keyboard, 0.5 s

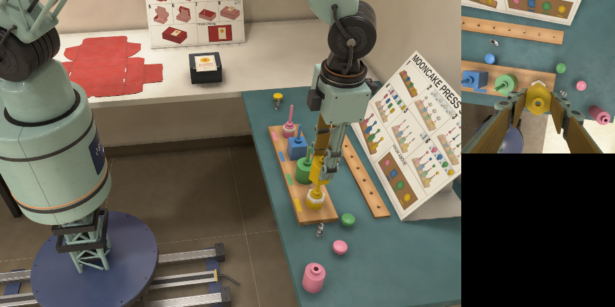R 223 657 690, 0 100 0, 14 0 -99, 48. Base. Camera 1627, 0 67 74, 100 0 0

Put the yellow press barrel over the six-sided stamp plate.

> f45 x9
